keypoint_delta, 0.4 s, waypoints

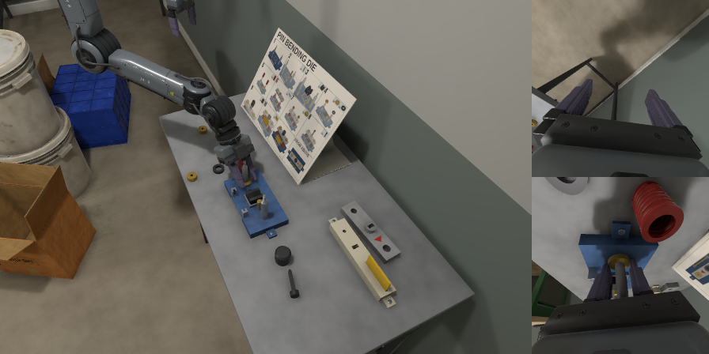R -60 774 652, 32 87 -38, 77 0 64, 33. L -320 665 1338, 0 100 0, 49 0 87, 94. Base. Camera 818, 0 76 65, 100 1 0

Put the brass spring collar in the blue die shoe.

R500502501491501491511501508 L500500500 B500500500
